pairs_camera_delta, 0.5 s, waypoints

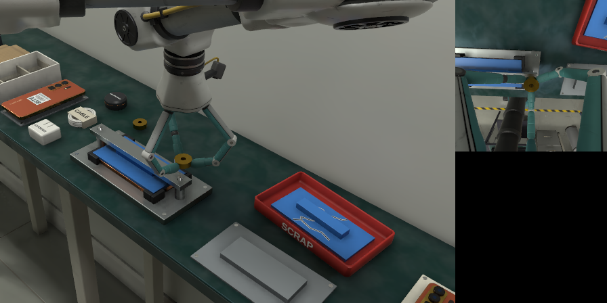R -76 40 903, -6 81 58, 37 56 -74, 24, tips 0 -18 166, 17 9 167, -16 9 166. Base. Camera 623, 6 -81 -58

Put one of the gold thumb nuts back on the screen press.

position x=-5 y=+10 z=+3 rotation rx=+0.3 ry=-3.5 rz=-2.5 grip=-14 thumb thumb_x=+0 thumb_y=+6 thumb_z=-3 index index_x=-8 index_y=-5 index_z=-4 middle middle_x=+8 middle_y=-5 middle_z=-4 | base forward=+0 left=+0 turn_left=+0.0
